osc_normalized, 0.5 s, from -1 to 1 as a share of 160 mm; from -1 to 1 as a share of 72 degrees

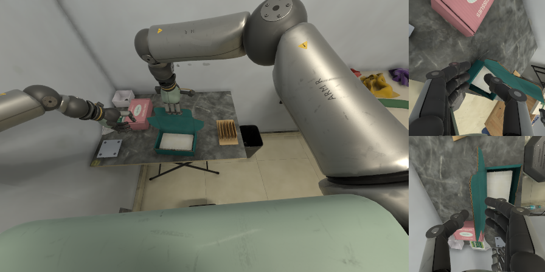R 602 92 286, 23 -3 -97, -96 14 -23, 29, tips 0 -24 145, 23 23 146, 0 23 147, -23 23 146. L 586 340 206, 36 -36 -86, 43 -76 49, 26, tips 0 23 145, 23 -20 146, 0 -21 146, -23 -21 147. Camera 126 -2 751, 54 -4 -84, -8 -100 0

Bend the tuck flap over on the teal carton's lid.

[0.046, -0.006, -0.026, 0.010, 0.074, 0.000, 0.51, 0.000, -0.012, 0.001, 0.000, 0.000, 0.000, 0.000, 0.011, 0.001, 0.000, 0.000, 0.000, 0.071, 0.015, 0.060, -0.123, 0.072, 0.113, 0.59, 0.000, 0.000, 0.000, 0.000, 0.000, 0.000, 0.000, 0.000, 0.000, 0.000, 0.000, 0.000]
